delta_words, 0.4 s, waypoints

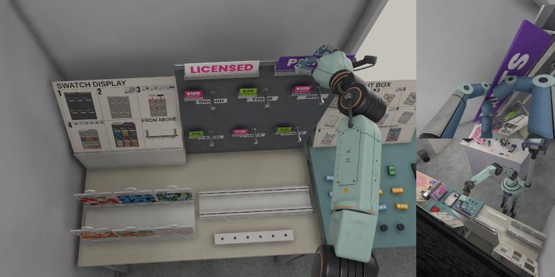R 288 751 599, -15 41 90, -21 87 -44, 22, tips 0 17 130, 17 12 109, -16 12 108. Base. Camera 1425, 0 91 41, 100 0 0

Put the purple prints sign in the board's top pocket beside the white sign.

R right 1 down 4 open 7t500513483i500497501m500498500 B500500500
